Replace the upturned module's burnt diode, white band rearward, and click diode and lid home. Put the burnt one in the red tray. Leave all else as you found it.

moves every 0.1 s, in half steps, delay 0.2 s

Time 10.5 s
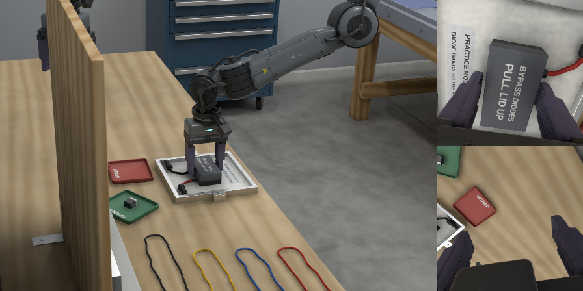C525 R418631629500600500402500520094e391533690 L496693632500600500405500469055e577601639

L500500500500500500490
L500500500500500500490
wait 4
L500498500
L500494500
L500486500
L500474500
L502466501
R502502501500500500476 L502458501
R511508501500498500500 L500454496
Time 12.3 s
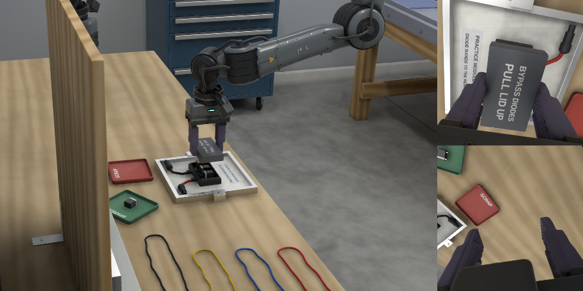C525 R424635629500600500401500516070e392541690 L498679628500600500405500469053e581602642

R601562508500482500500e534580468 L537500388
R599562507500480500500e537576466 L535500387
R599564507500480500500e545576468 L535500387
R599564507500482500500 L537498388
R600564510500482500500 L536498390
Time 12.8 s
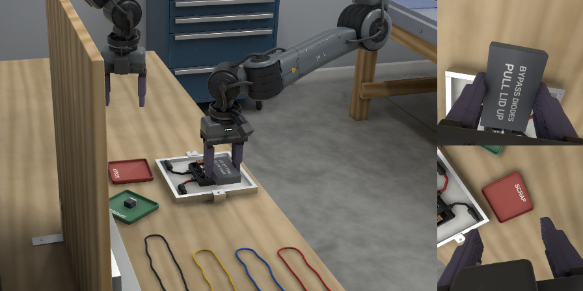C525 R451652631500600500400500498070e401563681 L507679599500600501405500469053e583601635

R600562510500482500500 L534500393
R598562509500482500500 L528498413
R596560508498482499500e566558493 L522498436
R586554509498484499500e558546494 L512500466
R571546508500486500500 L505500487
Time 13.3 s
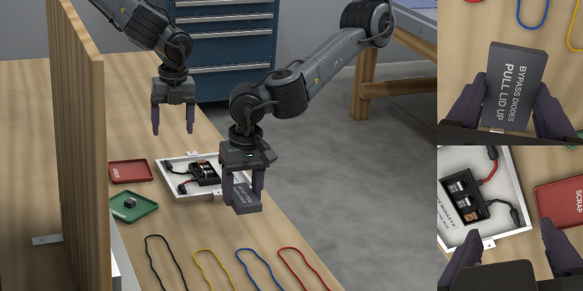C525 R479670633500600500402500480070e418583675 L517678570500600501405500469053e581595619

R544528504500490500500
R521514500
R506504501 L497500501
R503500499
hold
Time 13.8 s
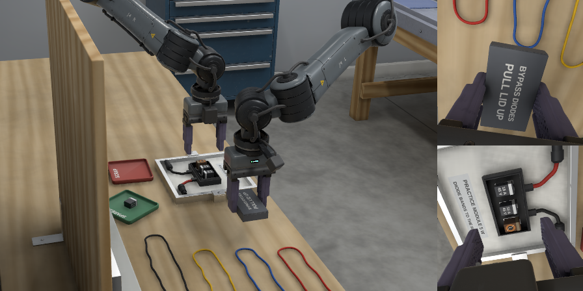C525 R495681635499600500405500469070e430592673 L518678565500600500405500469053e580593616

hold
R495508504500498500466
R493516508
R492526514
R491534516
